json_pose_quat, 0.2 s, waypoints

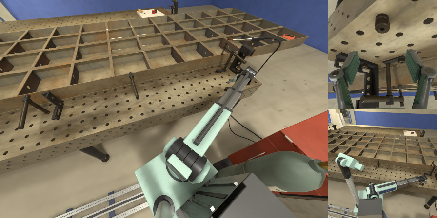R 310 -823 151, 33 -41 -85, 78 63 0, 74. Base. Camera 16 130 823, 49 -32 -81, -55 -84 0
{"arm": {"position": [0.310, -0.823, 0.151], "rotation": [0.248, 0.416, 0.867, -0.118], "gripper": 0.074}, "base": [0.000, 0.000, 0.000]}

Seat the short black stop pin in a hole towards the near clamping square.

{"arm": {"position": [0.310, -0.823, 0.152]}}
